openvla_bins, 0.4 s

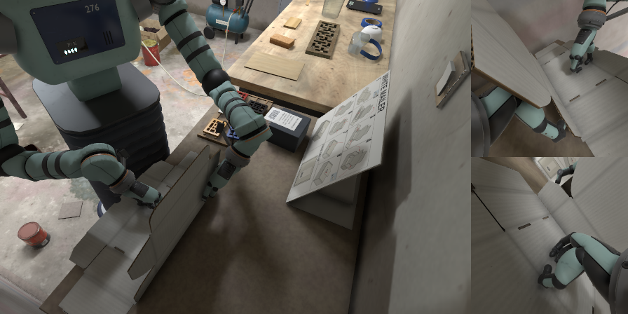R -232 143 749, -4 67 75, 96 24 -16, 9, tips 12 23 86, 15 54 87, 5 37 61. L -65 85 723, -32 47 82, 42 -71 57, 40, tips 13 -3 98, 12 -76 99, 5 -37 63. Base. Camera 665, 6 -66 -75

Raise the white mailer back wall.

128 128 128 128 128 128 53 128 128 128 128 128 128 128 128 128 129 129 128 129 124 134 128 128 128 128 128 128 128 128 128 128 128 128 128
